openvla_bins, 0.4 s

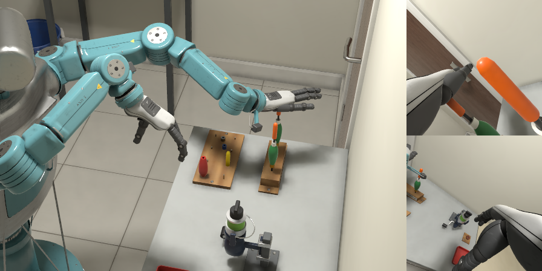R -100 25 1558, -1 75 66, 91 27 -30, 96, tips 15 -12 123, 21 106 124, 4 106 125. L 252 -47 1924, 41 53 74, -80 60 1, 29, tips 55 -104 75, 27 -143 97, 4 -153 102. Camera 1374, 1 -75 -66

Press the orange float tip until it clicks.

128 128 128 128 128 128 255 128 128 128 128 128 128 128 128 128 129 130 129 128 128 128 80 128 128 128 128 128 128 128 128 128
